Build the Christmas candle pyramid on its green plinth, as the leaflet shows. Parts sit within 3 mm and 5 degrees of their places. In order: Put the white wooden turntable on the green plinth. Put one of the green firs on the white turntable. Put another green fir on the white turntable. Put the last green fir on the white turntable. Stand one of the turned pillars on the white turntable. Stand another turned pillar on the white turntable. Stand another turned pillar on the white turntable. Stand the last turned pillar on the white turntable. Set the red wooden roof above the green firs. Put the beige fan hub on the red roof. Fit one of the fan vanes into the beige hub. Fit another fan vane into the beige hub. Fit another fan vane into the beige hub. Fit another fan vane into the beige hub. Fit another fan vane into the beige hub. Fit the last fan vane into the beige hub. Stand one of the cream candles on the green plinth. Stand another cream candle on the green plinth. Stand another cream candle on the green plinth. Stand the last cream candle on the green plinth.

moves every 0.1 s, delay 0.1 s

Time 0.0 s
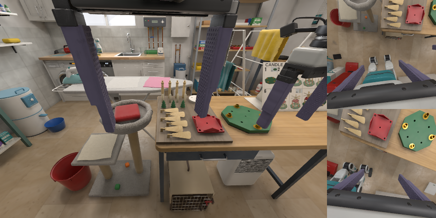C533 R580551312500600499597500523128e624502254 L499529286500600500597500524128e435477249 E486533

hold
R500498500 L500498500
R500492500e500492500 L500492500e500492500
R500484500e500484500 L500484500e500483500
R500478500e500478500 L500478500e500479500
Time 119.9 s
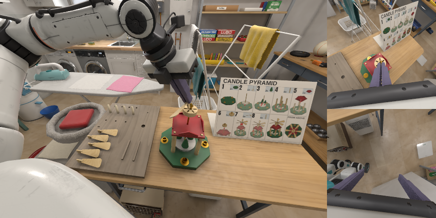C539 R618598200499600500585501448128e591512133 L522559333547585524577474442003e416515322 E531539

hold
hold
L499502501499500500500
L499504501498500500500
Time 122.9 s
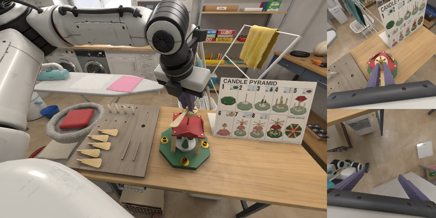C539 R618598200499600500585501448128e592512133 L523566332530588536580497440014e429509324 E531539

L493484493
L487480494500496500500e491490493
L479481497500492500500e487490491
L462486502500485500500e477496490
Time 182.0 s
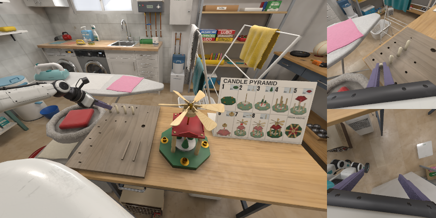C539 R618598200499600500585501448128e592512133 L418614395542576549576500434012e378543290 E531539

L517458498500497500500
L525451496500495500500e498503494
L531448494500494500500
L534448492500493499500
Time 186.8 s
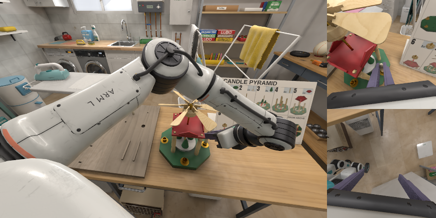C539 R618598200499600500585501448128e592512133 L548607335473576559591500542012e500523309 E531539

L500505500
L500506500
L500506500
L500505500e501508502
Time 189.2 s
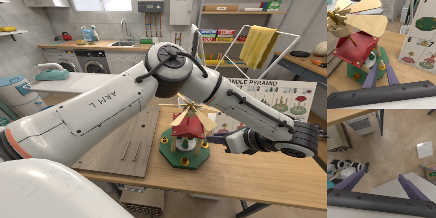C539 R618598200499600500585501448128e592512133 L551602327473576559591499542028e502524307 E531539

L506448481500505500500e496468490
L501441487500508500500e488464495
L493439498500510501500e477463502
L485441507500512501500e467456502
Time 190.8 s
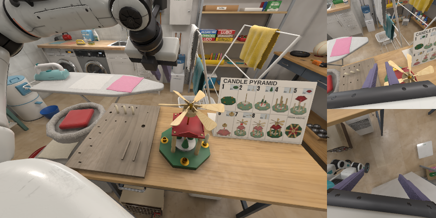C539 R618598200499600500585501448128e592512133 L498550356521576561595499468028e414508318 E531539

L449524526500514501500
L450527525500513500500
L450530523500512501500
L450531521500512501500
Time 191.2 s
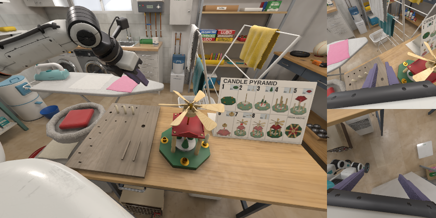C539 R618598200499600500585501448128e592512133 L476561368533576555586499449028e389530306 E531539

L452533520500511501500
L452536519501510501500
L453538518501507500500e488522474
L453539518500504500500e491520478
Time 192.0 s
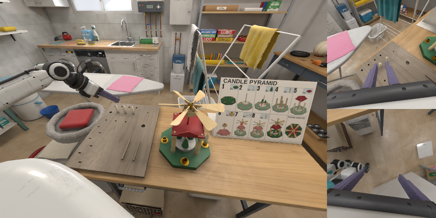C539 R618598200499600500585501448128e592512133 L435594383543576548575499434028e375551283 E531539

L474533510
L485523508
L493512504
hold
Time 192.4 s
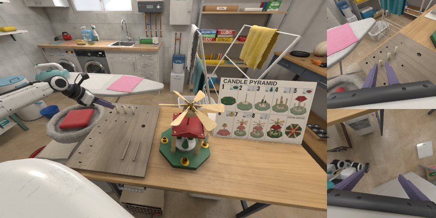C539 R618598200499600500585501448128e592512133 L425608387543576548575499434028e375552283 E531539

hold
L500500500
L500501501
L503506503
L507511507
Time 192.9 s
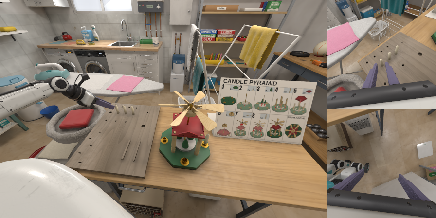C539 R618598200499600500585501448128e592512133 L425608388543577548575500434028e375552283 E531539

L508515509e504487514
L509516510e505484516
L508515509e506487515
L507512508e506490514
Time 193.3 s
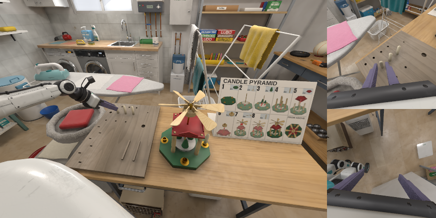C539 R618598200499600500585501448128e592512133 L428614391543577548575500434028e377547289 E531539

L504507505
hold
hold
L499499500500500500472
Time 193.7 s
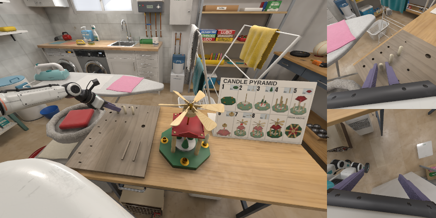C539 R618598200499600500585501448128e592512133 L430617393543577548575500434028e379545292 E531539

hold
L500500500
hold
hold
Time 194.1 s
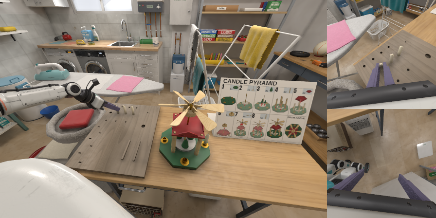C539 R618598200499600500585501448128e592512133 L430617393543577548575500434013e379545292 E531539

hold
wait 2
L500490500
L501479499
L506466497500499500500
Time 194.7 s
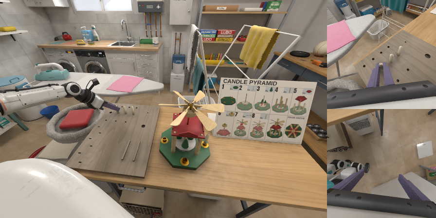C539 R618598200499600500585501448128e592512133 L430616393543577548575500434012e378545292 E531539

L511456495500497500500
L517450491500495500500
L523448488500494500500
L526448486499493500500
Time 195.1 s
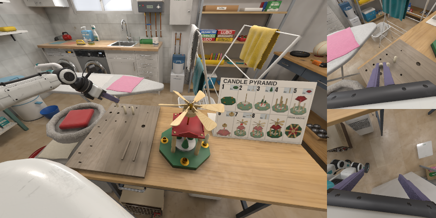C539 R618598200499600500585501448128e592512133 L435597391540576551578500438012e377546288 E531539

L529449485499492500500
L531450483500492500500
L532452482500492499500
L533454480499491499500
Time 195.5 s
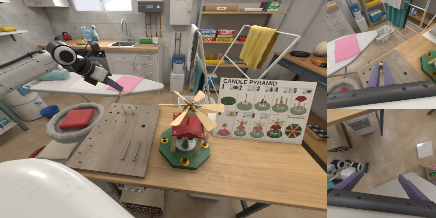C539 R618598200499600500585501448128e592512133 L447575384533577555585500448012e378543291 E531539

L534455478499490500500
L535457476500490500500
L535459475500490500500
L536461473499490500500e529467528
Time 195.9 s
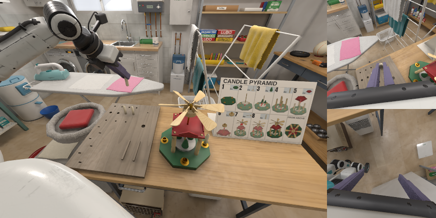C539 R618598200499600500585501448128e592512133 L461554375525576559592500461012e385535302 E531539

L538464471499490500500e534460525
L539467469500490500500e538457521
L539470466500490500500e542456517
L540475464499490500500
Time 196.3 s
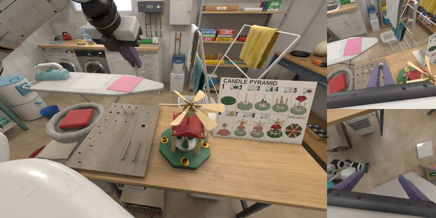C539 R618598200499600500585501448128e592512133 L478538362515576563597500476012e400518313 E531539

L541480461499491499500e548456505
L542487458500491499500e545449491
L540494457500491500500e545448482
L538504455500492500500e547457481
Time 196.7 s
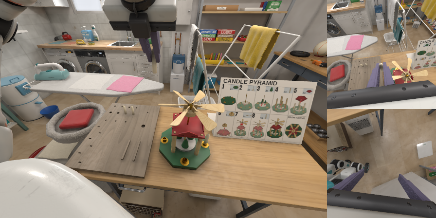C539 R618598200499600500585500448128e592512133 L496529345506576564600500491012e420498314 E531539

L536514455499492499500e547465479
L532525457499492499500e548475482
L529533459499493499500e549486488
L524542464499495500500e547495493
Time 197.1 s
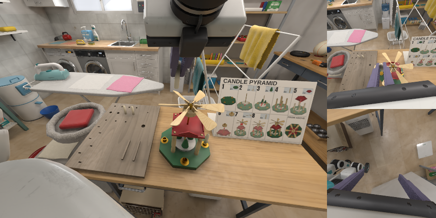C539 R618598200499600500585500448128e592512133 L511534325497576565600500504012e442481306 E531539

L520548468499497500500e544501495
L515553473499498499500e541506497
L512556478
L509558485
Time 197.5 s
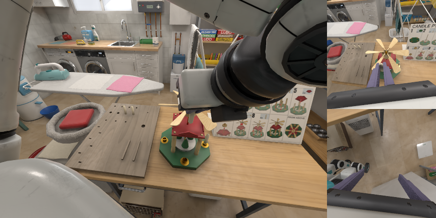C539 R618598200499600500585501448128e592512133 L520555311493576564599500511012e463481303 E531539

L506560490
L503560496
L501560503
L499556510
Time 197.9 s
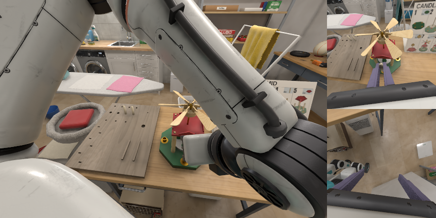C539 R618598200499600500585501448128e592512133 L523581306493576564599500511012e479490304 E531539

L498550515
L498536515
L498523513
L499510507
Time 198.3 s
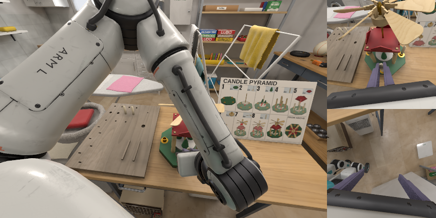C539 R618598200499600500585501448128e592512133 L523603312493577564599500511012e487501309 E531539

L500503502
hold
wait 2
L500501500
L500504500501500500500
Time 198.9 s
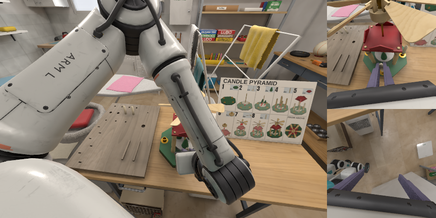C539 R618598200499600500585501448128e592512133 L522606314494577564599500510012e487503310 E531539

L500505500
L500505500
L500505500
L500506500
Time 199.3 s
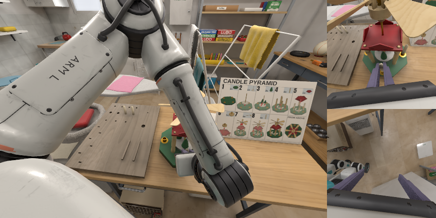C539 R618598200499600500585501448128e592512133 L522608314494576564599500510012e489505310 E531539

L500506500
L500505500
L500505500
L500505500
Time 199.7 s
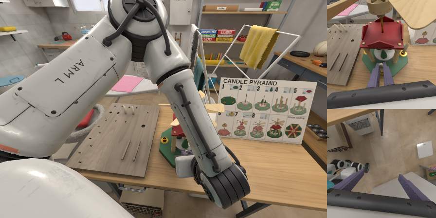C539 R618598200499600500585501448128e592512133 L522610314494576564599500510012e490506310 E531539

hold
L500501500
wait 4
L500501500
hold
hold
L500501500500500501516
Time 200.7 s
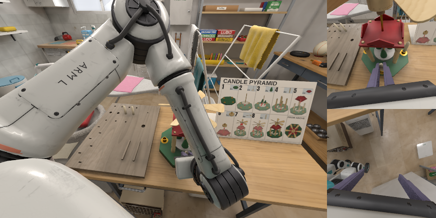C539 R618598200499600500585501448128e592512133 L522611314494576565599500510012e491507310 E531539

hold
hold
hold
hold
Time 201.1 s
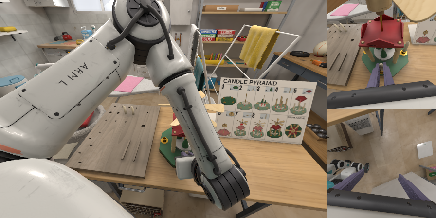C539 R618598200499600500585501448128e592512133 L522611314493576565599500510018e491507310 E531539

hold
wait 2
L501493495
L501486488
L501482484
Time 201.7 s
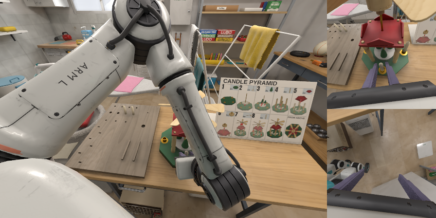C539 R618598200499600500585501448128e592512133 L523610313493576564599500510028e491507309 E531539

L502479483
L502470482
L502460482
L501450487
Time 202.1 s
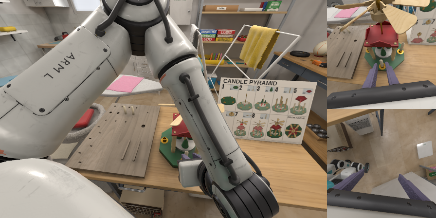C539 R618598200499600500585501448128e592512133 L523600305493576564599500510028e490501306 E531539

L500443495e473470494
L497441506e465471497
L494441514
L491443521
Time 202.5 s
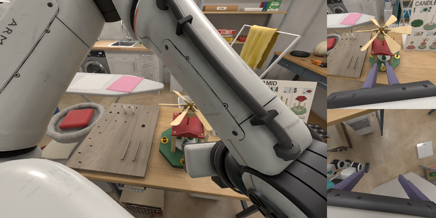C539 R618598200499600500585501448128e592512133 L523576303493576564599500510028e479489304 E531539

L488446527
L484450532501503500500
L480454536501506500500
L476460539501508501500
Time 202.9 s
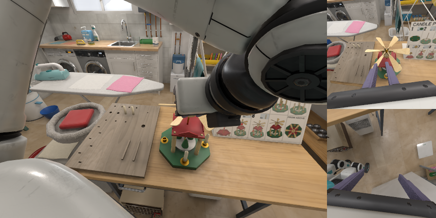C539 R618598200499600500585501448128e591512133 L518552314495576564600500508028e458484307 E531539

L473466541501511501500e440511509
L468473543501513500500e435519508
L464481544500513500500e435529507
L461489543500514500500e437537504
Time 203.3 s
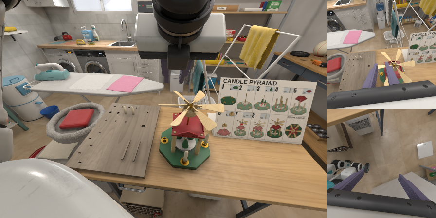C539 R618598200499600500585501448128e591512133 L506537332505576564600500492028e431489312 E531539

L459497541501515501500e438544499
L457505539501516501500e442550494
L456512537501516500500e448553488
L456518534501516500500
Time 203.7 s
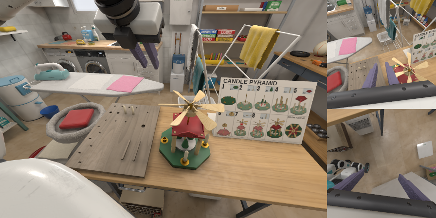C539 R618598200499600500585501448128e592512133 L488535350520577561595500469028e404508312 E531539

L456524530501516501500
L457529528501516501500
L458532525500516500500
L460536523500515500500
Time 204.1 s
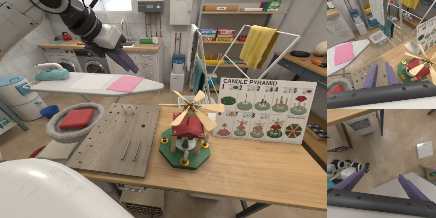C539 R618598200499600500585501448128e592512133 L469545363535576554584500446028e385532302 E531539

L461539521500515501500
L463542519501515501500
L465544518501514500500e493521483
L467547517500513501500e496515489
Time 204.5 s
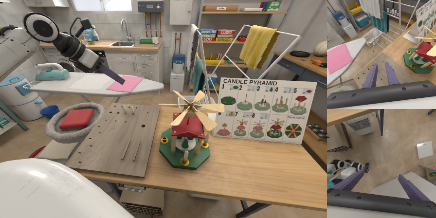C539 R618598200499600500585501448128e592512133 L451562373547576544569499428028e378545291 E531539

L470548516501512501500e498510493
L474552515501509501500
L478553515501507500500
L486553516
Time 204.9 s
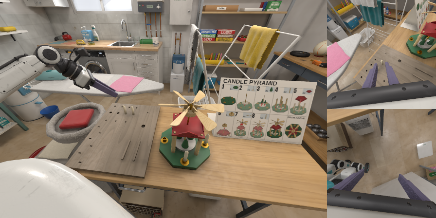C539 R618598200499600500585501448128e592512133 L438584380554576536555500417028e377550287 E531539

L494549516500501501500
L502537512
L506523508e504488511
L505511504
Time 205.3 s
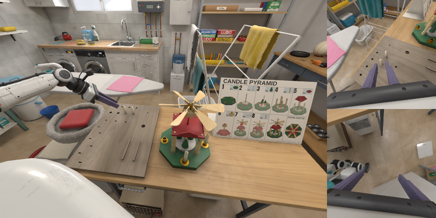C539 R618598200499600500585501448128e592512133 L435605386555577533552499415028e378547291 E531539

hold
hold
hold
hold
L501500500
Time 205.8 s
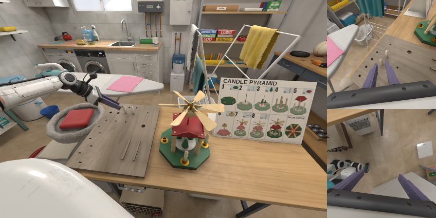C539 R618598200499600500585501448128e592512133 L436608387555577534553500415028e379545293 E531539

L501499500
hold
L501500500
hold
hold
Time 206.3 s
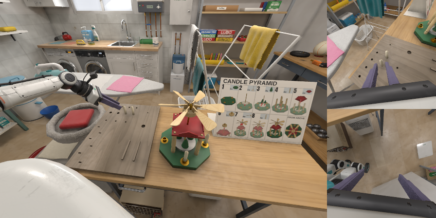C539 R618598200499600500585501448128e592512133 L436608387555577534553500415028e379545293 E531539

L504506502
L508512505
L510516507
L511516507
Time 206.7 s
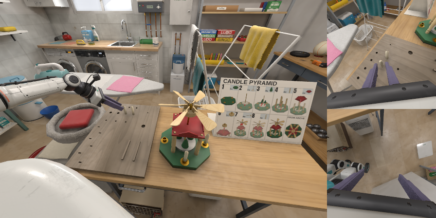C539 R618598200499600500585501448128e592512133 L439611389555577534552500415028e380543295 E531539

L511515506
L509512505
L505507503
hold
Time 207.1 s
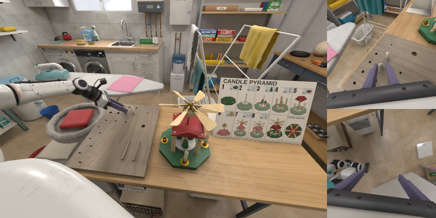C539 R618598200499600500585501448128e592512133 L443617391555577534552500415028e384541301 E531539

hold
L500500500500500500472
hold
hold
hold
